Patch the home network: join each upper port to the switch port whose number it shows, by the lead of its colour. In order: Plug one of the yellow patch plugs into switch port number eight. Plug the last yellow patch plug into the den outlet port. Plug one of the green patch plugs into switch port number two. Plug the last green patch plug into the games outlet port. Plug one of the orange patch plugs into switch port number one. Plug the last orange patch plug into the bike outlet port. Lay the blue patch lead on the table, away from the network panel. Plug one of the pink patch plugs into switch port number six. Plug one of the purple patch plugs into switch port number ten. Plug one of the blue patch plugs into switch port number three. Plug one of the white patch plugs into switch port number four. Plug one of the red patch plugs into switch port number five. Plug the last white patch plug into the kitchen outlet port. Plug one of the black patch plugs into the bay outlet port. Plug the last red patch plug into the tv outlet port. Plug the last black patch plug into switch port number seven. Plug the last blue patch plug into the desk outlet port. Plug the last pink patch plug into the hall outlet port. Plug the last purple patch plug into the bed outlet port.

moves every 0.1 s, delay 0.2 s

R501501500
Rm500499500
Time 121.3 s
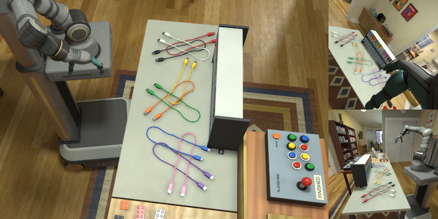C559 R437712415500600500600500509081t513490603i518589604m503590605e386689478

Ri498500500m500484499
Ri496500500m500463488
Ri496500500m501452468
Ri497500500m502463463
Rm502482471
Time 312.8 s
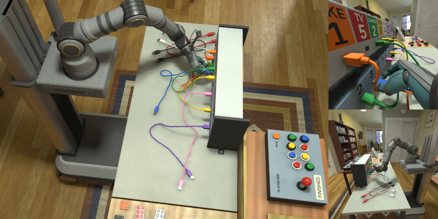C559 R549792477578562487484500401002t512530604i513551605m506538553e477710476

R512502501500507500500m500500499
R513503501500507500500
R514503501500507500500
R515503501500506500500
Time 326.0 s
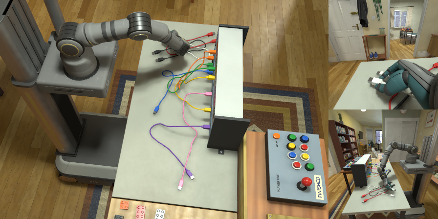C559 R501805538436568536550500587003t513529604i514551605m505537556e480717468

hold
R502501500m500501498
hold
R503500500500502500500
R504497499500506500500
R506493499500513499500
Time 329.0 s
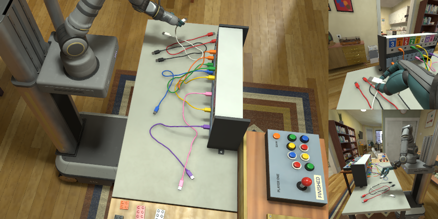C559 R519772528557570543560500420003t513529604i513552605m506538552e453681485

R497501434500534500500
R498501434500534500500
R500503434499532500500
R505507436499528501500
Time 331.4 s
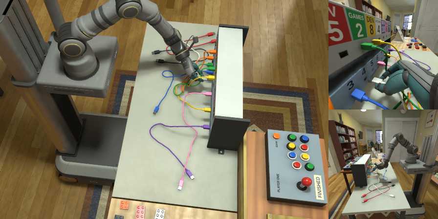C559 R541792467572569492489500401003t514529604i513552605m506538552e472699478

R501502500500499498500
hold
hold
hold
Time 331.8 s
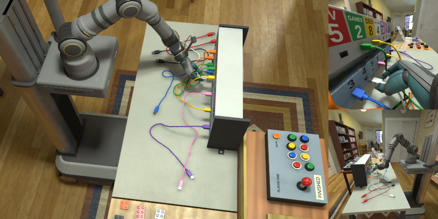C559 R541792468575566493490500400003t514529604i513552605m506538552e472699478

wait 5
R505502498
R508502498
R510502498
R511502498
R511502498
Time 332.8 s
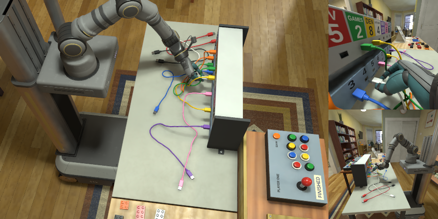C559 R542792467575566493490500400003t514529604i513552605m506538552e472700478

R510502498
hold
R505502499
hold
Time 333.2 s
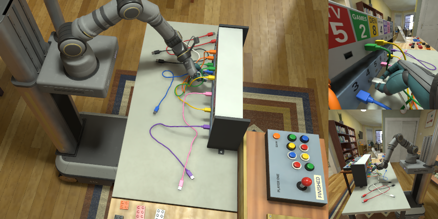C559 R545792467575566493490500400003t513529604i513552605m506538552e473701478

hold
hold
R505502500500502500500t502519493i504480492m500500501
R506502501500505500500t504529486i506470485
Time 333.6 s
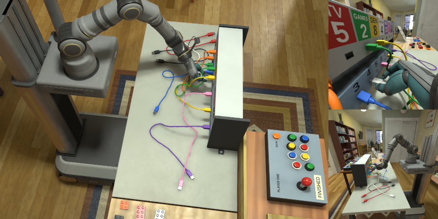C559 R545792467575566493490500400003t513529604i513552605m506538552e473701478

R508502501500507500500t505532483i506468481
R510502502500508500500
R511502502500508500500t505531483i506468481
R511502502500508500500m500500499
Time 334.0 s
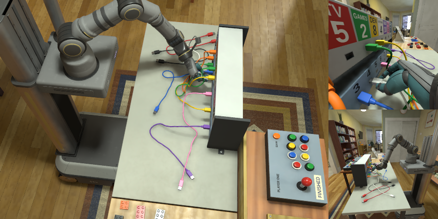C559 R546792467574566489485500401002t512530604i514551605m506538553e474703478

R512502501500507500500
R513502501500507500500
R513502501500506500500
R514503501500505500500
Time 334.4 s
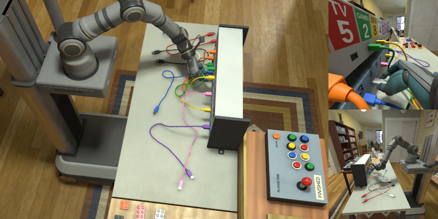C559 R547792467572566482476500403001t509532603i513552605m506538553e475706479

R515503501
R516503501
R516503500
hold
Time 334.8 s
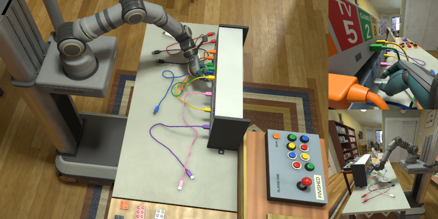C559 R549792467571567478470499405000t506534602i513553606m506538552e476709479

hold
hold
hold
hold
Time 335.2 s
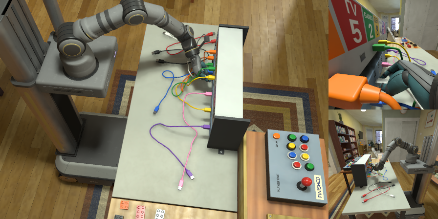C559 R550792467571567477470499405000t504535601i513554606m506538552e477709479

R512503501
R514503501
R515503501
hold
hold
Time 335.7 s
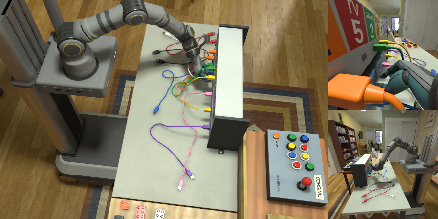C559 R551792467571567477470499405000t504535601i513554606m506538552e477710479

hold
R504503498t512524489i507466483
R498504496t511521491i506468485
R497504495t511514495i505475490m500500502
R497504496t509500500i502491497m500499506
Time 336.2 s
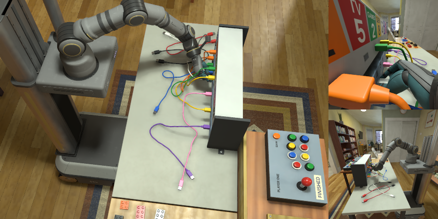C559 R551792467571567478470500405000t504534602i513553606m506538552e477709479

R496504497500496500500t507490502i500503500m500500506
R492504498500493501500t507490502i500506500m500499507
R488503499501490501500t506491501i499507500
R484502499501488502500i499504500m500499503
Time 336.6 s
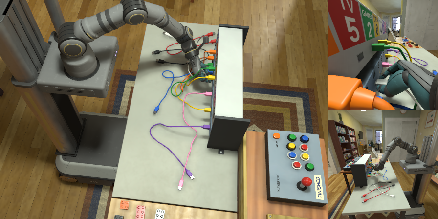C559 R548792466572567481475499403010t512524604i513555605m506537560e476707479

R483503499501489502500t501498500i500501500m500500502
R485503500500491502500t499505500i500497500
Rt499506500i500495500
R497502500i500495500
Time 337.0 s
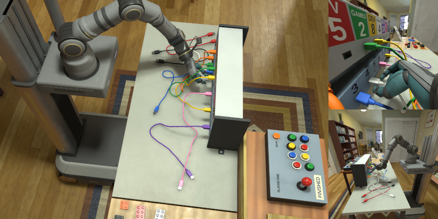C559 R543793466572568489485500401013t514521604i513557605m506536562e473701478

R501502499t499504500i500495500
R503502499t500504500i501495500
Ri501494500
R504502500t500504500i501494500
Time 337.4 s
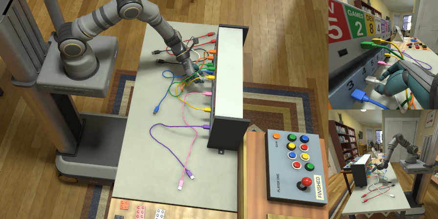C559 R542793467572568491488499401004t513527604i513551606m506537562e473700478

R504501500t500504500i500494500
R505501501t500504500i501494499
R506501501t501504499
R508501502t501511497i502488496m500500498
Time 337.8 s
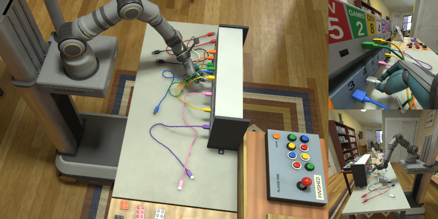C559 R543793467572568490487499401000t512530605i513547606m506537562e473701478

R510501501t502517494i503482493m500500497
R512501501t503519493i504480491
R513501501i504479491m500500497
R513501502m500500497
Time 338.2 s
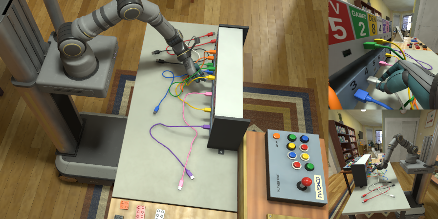C559 R544792467572569490487499401000t511532604i513546606m506537560e473701478

R512500503
Rm500500497
R511501500
R511501497
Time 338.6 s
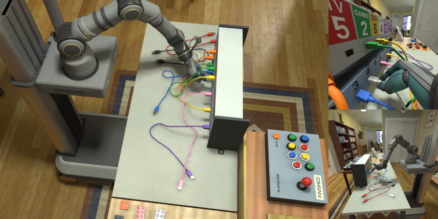C559 R545793467572569490487499401000t511533604i513547606m506537557e474702478

Rm500500498
R511501497
hold
Rt504517493m500501499
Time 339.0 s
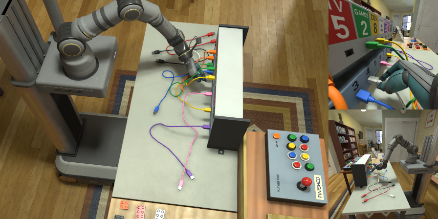C559 R545793467572569490487499401000t510533604i513546606m506537554e474702478

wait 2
R504500500t505515494i503483492
R499500500t504504498i501495497m500499504
R497500501t503491500i499510499m500500506
Rt502487500i498515500m499499508
Rt502487501i499516500m500498505
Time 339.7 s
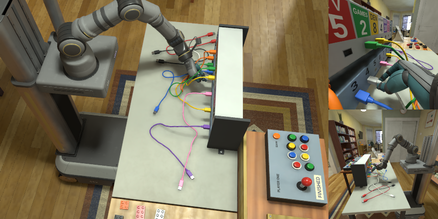C559 R545793467572569490487499401000t511531604i514545605m506537555e473701478

R499499500i500510500m500499504
R498497500t500497500i500503500m500500502
R495493500
R488484501
